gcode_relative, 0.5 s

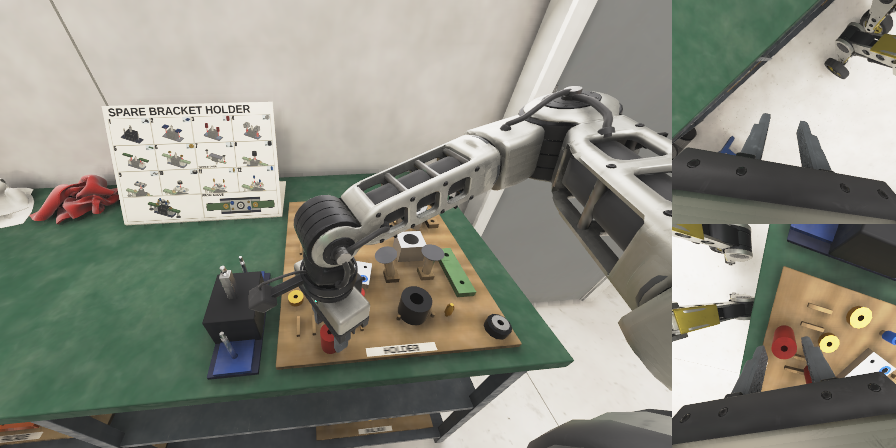R 316 -92 864, 0 0 -100, 96 26 0, 46. L 291 435 978, 0 0 -100, -92 -40 0, 36. Base. Head -20 40. Camera 120 -29 1256, 72 -26 -65, -34 -94 0

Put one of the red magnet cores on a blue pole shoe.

T1 G91 G1 X-0.1 Y0.0 Z-16.1
